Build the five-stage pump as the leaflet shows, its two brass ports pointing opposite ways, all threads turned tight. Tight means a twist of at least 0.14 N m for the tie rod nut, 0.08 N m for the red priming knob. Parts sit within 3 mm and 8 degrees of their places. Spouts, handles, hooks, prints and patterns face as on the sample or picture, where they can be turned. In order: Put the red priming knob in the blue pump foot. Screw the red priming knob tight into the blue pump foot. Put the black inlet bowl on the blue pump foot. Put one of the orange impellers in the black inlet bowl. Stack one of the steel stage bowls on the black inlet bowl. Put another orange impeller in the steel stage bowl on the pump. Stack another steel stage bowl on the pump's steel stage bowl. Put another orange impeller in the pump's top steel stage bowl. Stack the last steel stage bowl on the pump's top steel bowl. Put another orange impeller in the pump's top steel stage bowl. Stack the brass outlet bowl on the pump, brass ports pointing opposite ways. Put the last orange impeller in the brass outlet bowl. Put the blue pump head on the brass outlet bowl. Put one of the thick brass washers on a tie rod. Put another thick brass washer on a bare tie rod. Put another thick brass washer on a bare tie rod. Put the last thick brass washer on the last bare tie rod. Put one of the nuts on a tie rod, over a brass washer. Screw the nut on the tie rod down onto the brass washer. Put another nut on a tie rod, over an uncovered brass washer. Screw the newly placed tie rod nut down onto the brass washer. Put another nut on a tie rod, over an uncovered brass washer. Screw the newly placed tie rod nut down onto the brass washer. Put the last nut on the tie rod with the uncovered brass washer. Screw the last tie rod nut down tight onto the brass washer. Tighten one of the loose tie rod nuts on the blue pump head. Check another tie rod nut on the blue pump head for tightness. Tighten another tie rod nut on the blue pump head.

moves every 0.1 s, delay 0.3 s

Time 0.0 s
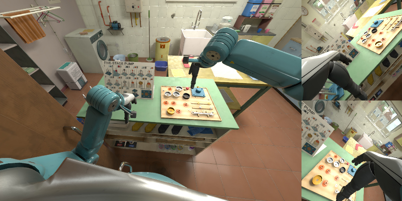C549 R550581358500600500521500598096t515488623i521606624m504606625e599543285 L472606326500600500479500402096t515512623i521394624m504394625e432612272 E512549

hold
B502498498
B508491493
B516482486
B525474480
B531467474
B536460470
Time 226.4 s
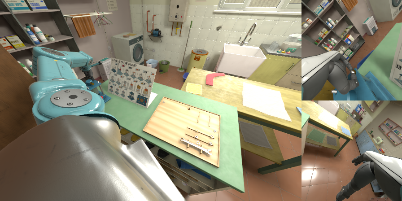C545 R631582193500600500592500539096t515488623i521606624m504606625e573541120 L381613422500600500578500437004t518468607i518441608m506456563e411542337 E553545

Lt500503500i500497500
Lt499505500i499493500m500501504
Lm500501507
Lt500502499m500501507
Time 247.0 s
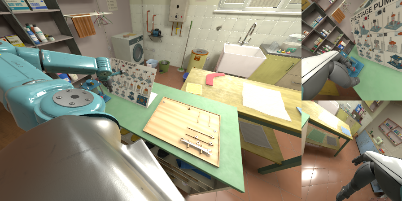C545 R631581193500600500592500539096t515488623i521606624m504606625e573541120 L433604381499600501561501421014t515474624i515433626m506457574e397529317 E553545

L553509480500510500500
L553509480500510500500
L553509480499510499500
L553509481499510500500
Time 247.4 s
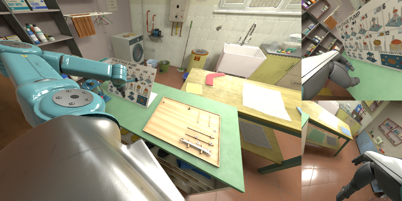C545 R631581193500600500592500539096t515488623i521606624m504606625e573541120 L455608373499600500550501413014t515474624i515433626m506457574e403535328 E553545

L552509481500510500500
L553510480500510500500
L553509480500510499500
L553509481500510499500e551520518
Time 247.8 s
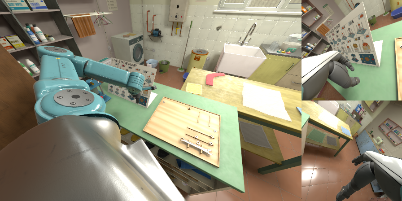C545 R631581193500600500592500539096t515488623i521606624m504606625e573541120 L478612365499600500537500407014t515474624i515433626m506457574e417543342 E553545

L553509481500510500500e552517515
L553509481500510500500
L552509480499510500500
L553509480499510500500
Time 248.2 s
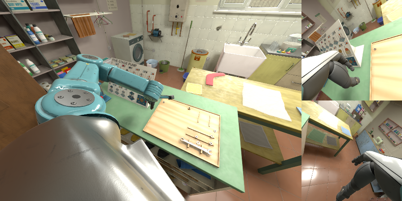C545 R631581193500600499592500539096t515488623i521606624m504606625e573541120 L500616356500600500523500403014t515474624i515433626m506457574e438553352 E553545

L553509480500510500500
L553509480500510499500e550511494
L552509480500510499500e548508491
L552508481500510499500e546507488
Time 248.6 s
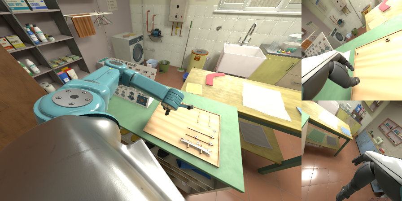C545 R631582193500600499592500539096t515488623i521606624m504606625e573541120 L523620348499600500508500400014t515474624i515433626m506457574e460560354 E553545

L552509481500510499500e544507484
L553509480500510499500e543506482
L553509480500510499500e542505479
L553509481500510500500e540505477
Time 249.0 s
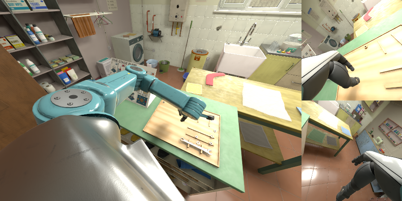C545 R631581193500600499592500539096t515488623i521606624m504606625e573541120 L545624340499600500494500400014t515474624i515433626m506457574e481565350 E553545

L553508481500510499500e539503474
L551510481500510499500
L549513482500509499500
L538517486500507499500
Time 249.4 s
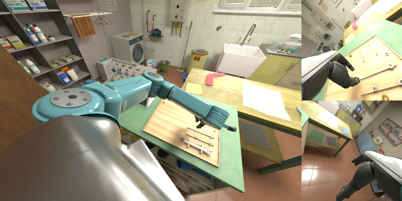C545 R631582193500600499592500539096t515488623i521606624m504606625e573541120 L568628331499600500479500402014t515474624i515433626m506457574e499567341 E553545

L522520492500504499500
L509517498500502499500
L502509500
L500503500
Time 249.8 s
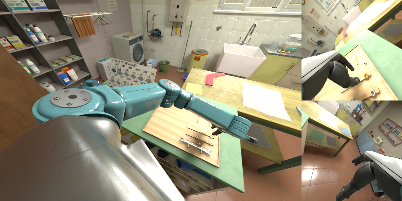C545 R631582193500600500592500539096t515488623i521606624m504606625e573541120 L587633324499600500467500406014t515474624i515433626m506457574e514569329 E553545

hold
hold
hold
hold
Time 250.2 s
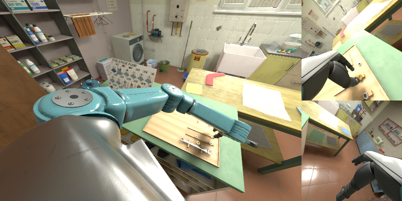C545 R631582193500600500592500539096t515488623i521606624m504606625e573541120 L590638323500600500465500406014t515474624i515433626m506457574e515571326 E553545

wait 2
L499509500
L499518499
L499520499
L499516499e502505495
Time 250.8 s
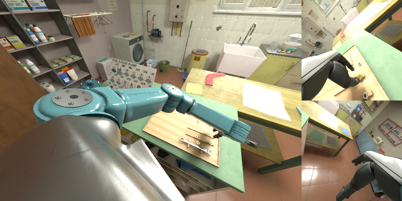C545 R631582193500600500592500539096t515488623i521606624m504606625e573541120 L590638323500600500466500406014t515474624i515433626m506457574e515572326 E553545

L500510499
L500504500
hold
hold
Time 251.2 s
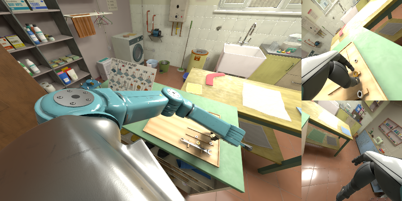C545 R631582193500600500592500539096t515488623i521606624m504606625e573541120 L589645323500600500466500406014t515474624i515433626m506457574e515575324 E553545

L500500500
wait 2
Lt500495500i500506500
hold
Li500506500
Lt500496500i501504500
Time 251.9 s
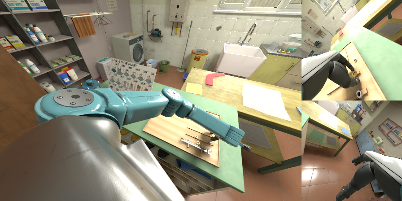C545 R631582193500600500592500539096t515488623i521606624m504606625e573541120 L590646323500600500466500406014t515474624i515433626m506457574e515575323 E553545

Lt500501500
Lt500496499i501506498m500500499
Lt501493498i501510497m500500497
Lt501489497i501510496
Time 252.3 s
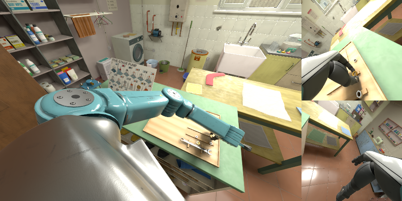C545 R631582193500600500592500539096t515488623i521606624m504606625e573541120 L590646323500600500466500406006t515469625i516438626m506457574e515575323 E553545

Lm500500497
Lt501489497i501509497m500500497
Lt500498500i500503500m500500497
Li500500501m500500497
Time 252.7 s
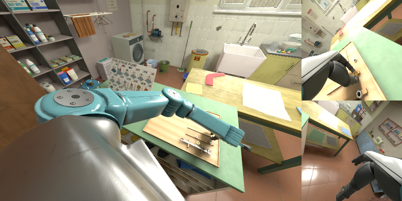C545 R631582193500600500592500539096t515488623i521606624m504606625e573541120 L590646323500600500466500406002t515467624i516443625m506457572e515575323 E553545

Lt499500500i500501500m500500497
Lt500497499i500502499m500500497
Lt500498500i500501500m500500497
Lt500500501i500499500
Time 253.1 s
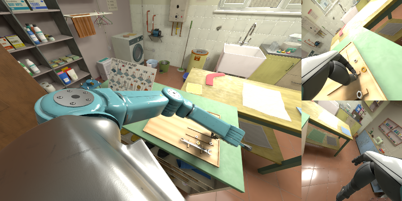C545 R631582193500600500592500539096t515488623i521606624m504606625e573541120 L590645323500600500466500406000t516462623i517448624m506457568e515575324 E553545

Lt500502501i500498501m500499499
Li500497501m500499501
Lt500502500i499497501m500500502
Lt500502500i499498501m500500503
Li499496501m500501503
Lt500502501m500500503
L500499500t500502501i499495501
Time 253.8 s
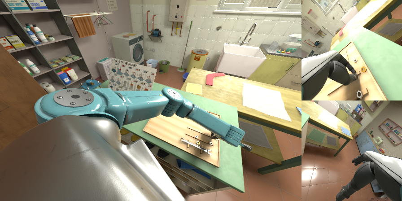C545 R631582193500600500592500539096t515488623i521606624m504606625e573541120 L590645323500600500466500406000t515463623i517447624m506456567e515575324 E553545

L500494500t500505501i499493501m500500502
L500488500t500508501i499490501m500501503
L500486500t500508500i499490500m500501504
L500486500m500500502
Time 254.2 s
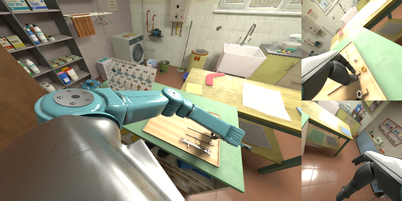C545 R631582193500600500592500539096t515488623i521606624m504606625e573541120 L590645323500600500466500406001t515465624i516443625m506456570e515575324 E553545

L500487500i500497500m500500502
L500490500
Lm500500501
hold
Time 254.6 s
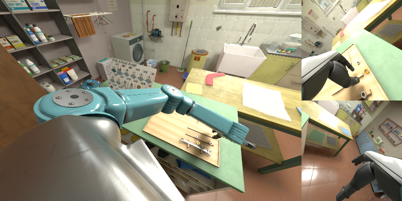C545 R631582193500600500592500539096t515488623i521606624m504606625e573541120 L590639323500600500465500406013t515473624i515433625m506457573e515572325 E553545

hold
hold
L500499500
hold
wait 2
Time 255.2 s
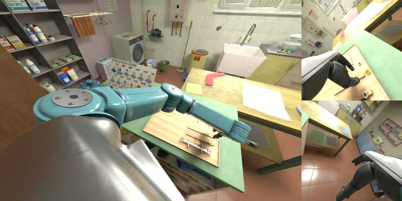C545 R631582193500600500592500539096t515488623i521606624m504606625e573541120 L590638323500600500466500406014t515474624i515433625m507457574e515571326 E553545

Lt500501501i499498501
Lt500509502i499489502
Lt500523502i499475501
Lt500532499i500468498
Lt500530497i501472497
hold
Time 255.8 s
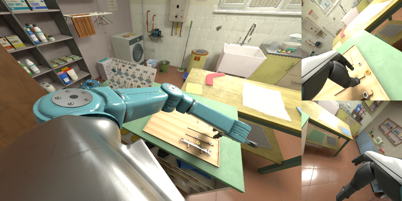C545 R631582193500600500592500539096t515488623i521606624m504606625e573541120 L590637323500600500466500406021t515478626i515426627m507457574e515571326 E553545

hold
hold
hold
L507506497500506500500t500491501i499505501
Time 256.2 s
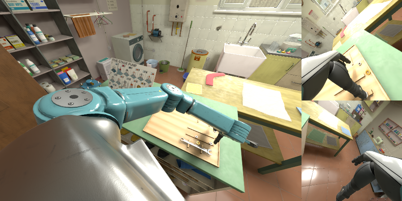C545 R631582193500600500592500539096t515488623i521606624m504606625e573541120 L590637323500600500466500406069t515510624i515395624m506457574e515571326 E553545

L514511494500511500500t500486501i499511501
L516512493500512500500t500486500i500513501
L514510494500510500500t500489495
L508507497500506500500t500490488i500509491
L503503499t501488484i500510485
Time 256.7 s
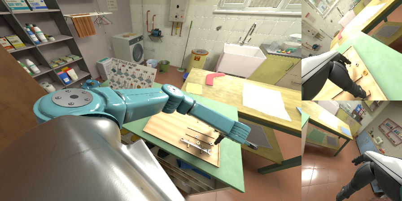C545 R631581193500600500592500539096t515488623i521606624m504606625e573541120 L592640321500600500458500409060t515504624i515401626m506457574e516572325 E553545

Lt501491487i501511483
Lt501489492i501509489
L500500500t501489496i502510495
Lt500493499i501509499
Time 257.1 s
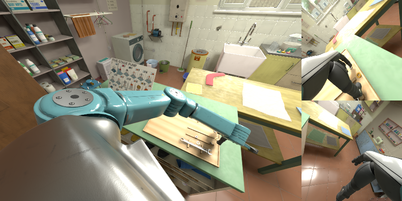C545 R631582193500600500592500539096t515488623i521606624m504606625e573541120 L596643320500600500450500414037t516489615i515417619m506457574e517573322 E553545

L500500500500501500500t500498500i500505500
Lt500501500i500503500
Lt500501500
Lt500499500
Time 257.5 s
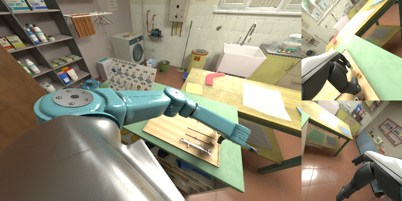C545 R631582193500600500592500539096t515488623i521606624m504606625e573541120 L596643320500600500450500414019t517477606i517429608m506457574e517573322 E553545

Lt500500499i500502499
Lt500498500i500501500
Lt500499499i500501499
Lt500497499i500503499m500500498
Lt501500500i500501500m499500500
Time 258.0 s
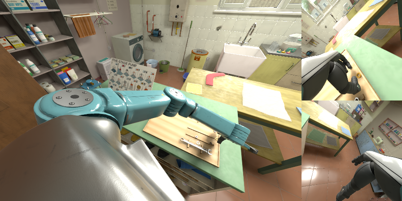C545 R631582193500600500592500539096t515488623i521606624m504606625e573541120 L596643320500600500449500414017t517476606i517432607m506457574e517573322 E553545

Lt501499501i500499501
Lm500500501
L500502500
L500510500500499500500
L500518499
L500520499e503506491
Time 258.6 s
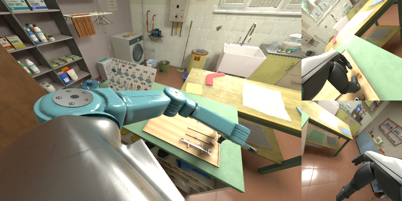C545 R631582193500600500592500539096t515488623i521606624m504606625e573541120 L596643320500600500449500414014t517474607i517432608m506457574e517573322 E553545

L500517499501500499500
L500510500
L500504500500500500500
hold
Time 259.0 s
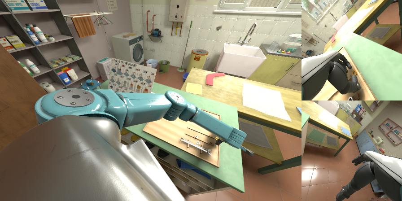C545 R631582193500600500592500539096t515488623i521606624m504606625e573541120 L596649320500600500450500414014t518474607i517432608m506457574e518575319 E553545

Lt500500499
hold
hold
hold
Lt500495500i500505500
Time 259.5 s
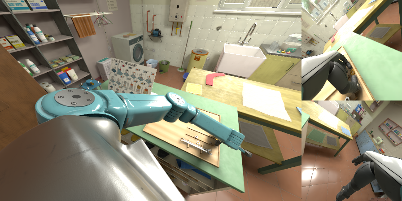C545 R631582193500600500592500539096t515488623i521606624m504606625e573541120 L596651320500600500450500414014t518474606i517432608m506457574e518576318 E553545

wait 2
Li501505500
Lt500499500i501505500
Lt500499500i501505500
Lt500497500i500505500
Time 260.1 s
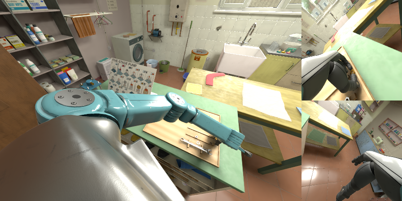C545 R631582193500600500592500539096t515488623i521606624m504606625e573541120 L596651320500600500450500414008t518470606i518437608m506457574e518576318 E553545

Lt500501500i500501500
L500501500t500498499i500502498m500500499
Lt501496498i501504497m500500497
Lt501495497
